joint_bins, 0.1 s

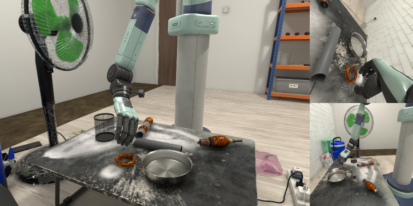R joints 54 106 -15 54 -66 -43 0, 375 -471 330, 13 -36 -92, 94 34 0, 36, tips 15 21 125, 21 72 126, 4 72 126, -13 73 122, -27 75 109. Camera 989 -577 622, -91 33 -26, 34 94 1

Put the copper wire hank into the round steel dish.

129 135 127 118 126 129 132 95 128 128 128 128 128 128 128 128 128 128 128 128 128 128 128
